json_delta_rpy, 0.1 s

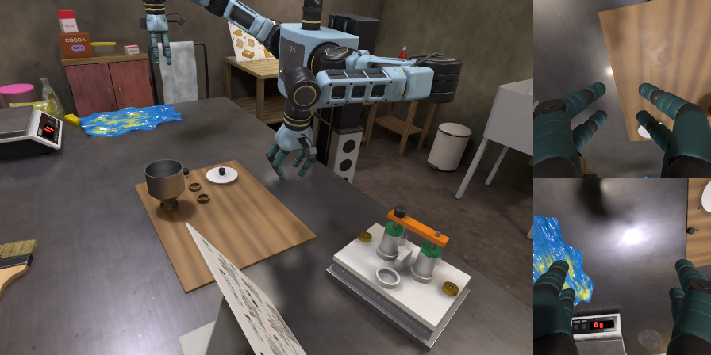R 526 -169 334, 0 0 -100, 0 100 0, 112, tips 19 -66 131, 19 66 131, -19 66 131, -19 -66 131. L 284 412 174, -3 -18 -98, 100 2 -4, 35, tips 18 25 131, 19 -25 131, -19 -26 131, -19 25 131. Base. Camera 587 1038 578, -31 -79 -53, -94 34 4

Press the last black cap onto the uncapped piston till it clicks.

{"left": {"position": {"x": 12.1, "y": -20.1, "z": -6.4}}}
